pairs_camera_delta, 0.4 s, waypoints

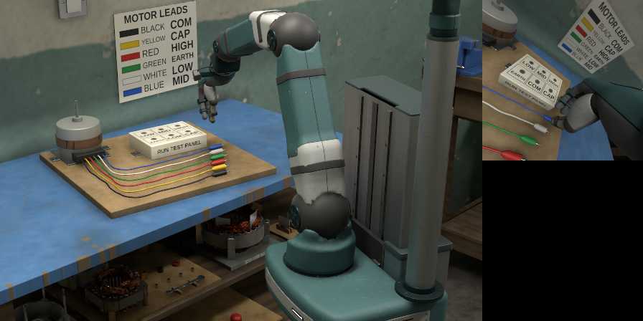R -81 -116 1988, 2 93 38, -39 -34 85, 15, tips 15 32 124, 24 62 125, 7 61 126. Base. Camera 760, 0 -93 -37

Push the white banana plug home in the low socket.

position x=+20 y=+21 z=+20 rotation rx=+0.4 ry=+1.8 rz=+0.5 grip=+1 thumb thumb_x=+0 thumb_y=+0 thumb_z=+0 index index_x=+0 index_y=+0 index_z=+0 middle middle_x=+0 middle_y=+0 middle_z=+0 | base forward=+0 left=+0 turn_left=+0.0
